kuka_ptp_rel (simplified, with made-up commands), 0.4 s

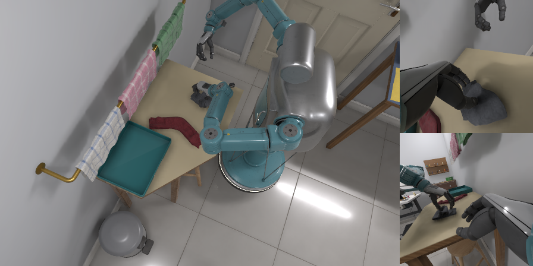R joints 109 60 -148 80 -163 -63 -73, 436 -284 879, -42 72 -55, 80 58 16, 26, tips 15 26 124, 21 67 125, 4 67 125. L joints 86 13 -102 112 30 -70 81, 437 -69 844, 7 -5 -100, -85 52 -8, 41, tips 15 -19 125, 21 -74 125, 4 -74 125. Torso joints 258. Base. Camera 464 761 2213, -3 -41 -91, -99 -14 10

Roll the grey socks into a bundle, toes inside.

R: PTP_REL {A1 -0.06, A2 -0.02, A3 0.02, A4 -0.09, A5 0.03, A6 -0.07, A7 -0.02}
R: GRIP(26.3)
L: PTP_REL {A1 -0.37, A2 2.63, A3 -0.28, A4 5.43, A5 -6.63, A6 -1.44, A7 2.50}
L: GRIP(40.5)
